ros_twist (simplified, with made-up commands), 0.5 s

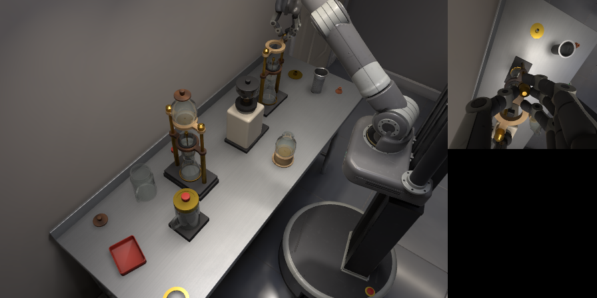R 577 -430 1153, -1 0 -100, -99 -14 1, 19, tips 0 -18 175, 30 7 174, 0 24 179, -30 8 174. Base. Camera 238 1011 2064, 26 -59 -77, -91 -41 1

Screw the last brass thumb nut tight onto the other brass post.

twist: {linear: {x: 0.001, y: -0.005, z: 0.000}, angular: {x: 0.00, y: 0.00, z: -1.02}}
gripper: {position: 0.004}
thumb: {thumb_x: 0.000, thumb_y: 0.000, thumb_z: 0.000}
index: {index_x: 0.000, index_y: 0.000, index_z: 0.000}
middle: {middle_x: 0.000, middle_y: 0.000, middle_z: 0.000}
ring: {ring_x: 0.000, ring_y: 0.000, ring_z: 0.000}
cmd_vel: {linear: {x: 0.000, y: 0.000}, angular: {z: 0.000}}
